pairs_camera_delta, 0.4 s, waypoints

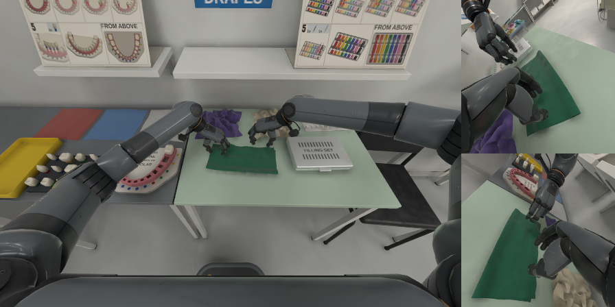R 128 -47 704, 0 63 78, -94 -27 22, 44, tips 16 17 123, 26 77 124, 6 77 125, -13 40 66. L -62 -12 743, 2 63 78, -100 -3 4, 37, tips 17 -20 124, 26 -73 125, 6 -74 125, -13 -40 67. Base. Head 0 52. Camera 1421, 0 -61 -79

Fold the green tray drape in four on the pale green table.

R: position x=-6 y=+2 z=-6 rotation rx=+0.5 ry=-4.6 rz=-5.2 grip=+1 thumb thumb_x=+0 thumb_y=+0 thumb_z=+0 index index_x=+0 index_y=+0 index_z=+0 middle middle_x=+0 middle_y=+0 middle_z=+0 ring ring_x=+0 ring_y=+0 ring_z=+0 | L: position x=+0 y=+33 z=+32 rotation rx=+0.0 ry=+1.8 rz=+2.4 grip=-1 thumb thumb_x=+0 thumb_y=+1 thumb_z=+0 index index_x=+0 index_y=+1 index_z=-1 middle middle_x=+0 middle_y=+0 middle_z=+0 ring ring_x=+0 ring_y=+0 ring_z=-1 | base forward=+0 left=+0 turn_left=+0.0
